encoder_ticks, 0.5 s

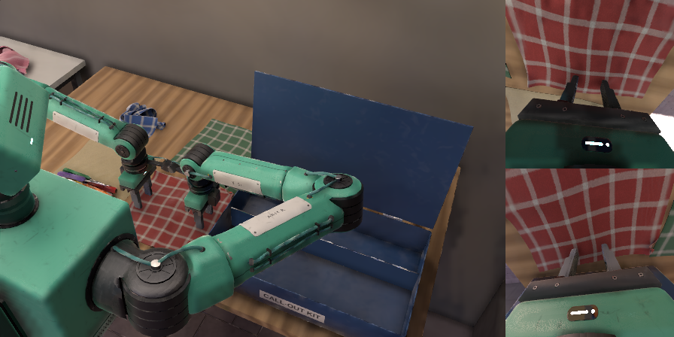R joints 84 32 -102 115 -102 78 -8, 479 -83 27, 1 0 -100, 100 5 1, 46. L joints 89 35 -108 118 80 -74 -2, 469 110 26, 0 0 -100, -100 -6 0, 44. Torso joints 595. Base. Camera -251 -567 1041, 65 30 -69, 43 -90 1
3008,2408,889,3352,892,2938,1953,46,3059,2442,823,3385,2962,1205,2020,44,595,0,0,2048

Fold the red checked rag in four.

3001,2408,885,3343,886,2932,1940,46,3050,2439,820,3378,2953,1211,2023,44,595,0,0,2048
